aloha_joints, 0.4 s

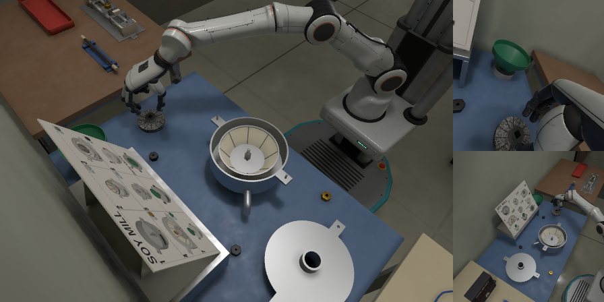R joints 34 50 52 -10 48 -16, 775 -439 84, 0 1 -100, 85 -52 0, 53, tips 21 29 177, 33 104 178, 9 104 178, -14 57 94, -30 55 85. Torso joints 344. Base. Camera 1032 284 888, -37 -42 -83, -78 62 4
[0.585, 0.871, 0.904, -0.175, 0.841, -0.275, 0.39, 0.021, 0.029, 0.177, 0.033, 0.104, 0.178, 0.009, 0.104, 0.178, -0.014, 0.057, 0.094, -0.030, 0.055, 0.085, 0.344, 0.000, 0.000, 0.000]

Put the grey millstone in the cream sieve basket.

[0.587, 0.880, 0.930, -0.162, 0.798, -0.270, 0.39, 0.021, 0.029, 0.177, 0.033, 0.104, 0.178, 0.009, 0.104, 0.178, -0.014, 0.057, 0.094, -0.030, 0.056, 0.084, 0.344, 0.000, 0.000, 0.000]
